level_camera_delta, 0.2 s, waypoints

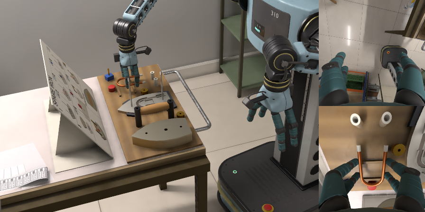R -173 1011 1532, -1 100 -1, 25 0 -97, 56, tips 19 -35 131, 19 38 131, -19 37 131, -19 -36 131. L 239 779 920, 0 100 0, -44 0 90, 112, tips 19 66 131, 19 -66 131, -19 -66 131, -19 66 131. Base. Camera 1057, -4 60 80, 100 6 0

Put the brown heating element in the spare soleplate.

R501484499500500500485t500511498i500482497m500483497r500517497 L500500500500500500500 B500500500
